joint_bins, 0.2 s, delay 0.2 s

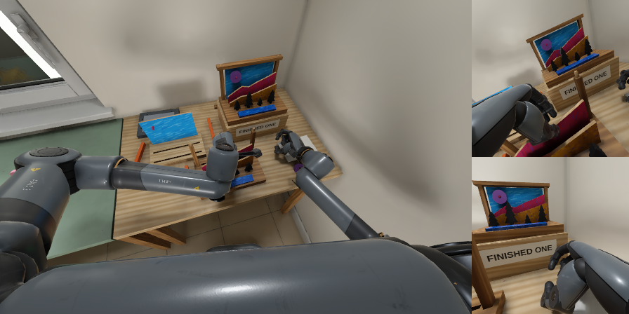R joints -11 37 -24 108 -1 -21 81, 548 -210 47, 40 57 -72, 91 -37 20, 11, tips 18 27 108, 26 65 109, 6 44 75, -13 41 66. L joints 54 42 -89 123 5 -87 122, 479 -19 116, 21 -21 -96, -96 -25 -16, 13, tips 17 -32 124, 25 -62 125, 6 -61 125, -13 -41 66. Torso joints 636. Base. Head -4 57. Camera 120 -6 637, 54 -4 -84, -8 -100 0

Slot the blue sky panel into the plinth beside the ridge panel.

128 129 128 129 128 127 128 29 128 128 128 128 128 128 128 128 128 128 128 128 134 151 144 136 153 140 111 48 128 128 128 128 128 128 128 128 128 128 128 128 127 128 128 128 128 128
